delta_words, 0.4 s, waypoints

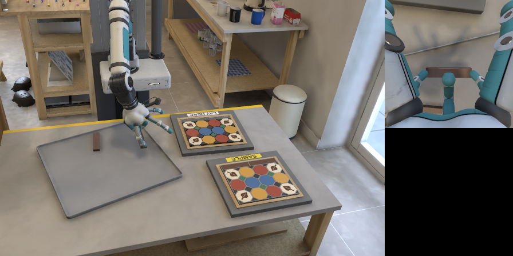R -135 890 1204, 32 94 10, -53 27 -80, 116, tips 0 -119 127, 111 -36 130, 35 48 147, 12 -17 93, -57 -19 147. Base. Camera 969, 4 58 82, 100 -6 0

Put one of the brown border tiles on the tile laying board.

R right 89 away 70 ccw 24 close 15t500500500i500500500m487489498r500500500l514509498 B500500500
